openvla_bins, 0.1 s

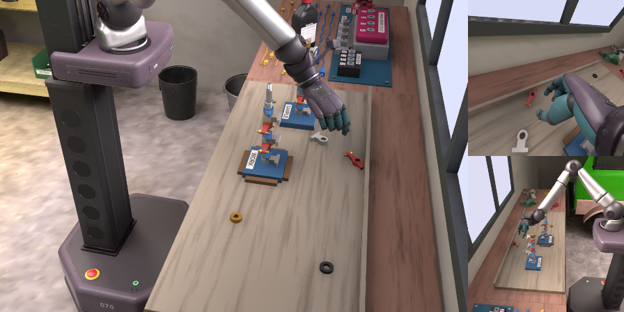R 268 -77 1345, 31 66 68, 46 53 -72, 22, tips 15 21 124, 15 73 126, 6 43 74, -10 40 66, -22 39 60. Base. Camera 864, 0 -81 -59

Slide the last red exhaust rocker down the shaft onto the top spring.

132 131 129 128 140 136 58 128 128 128 128 128 128 128 128 128 128 128 128 128 128 128 128 128 128
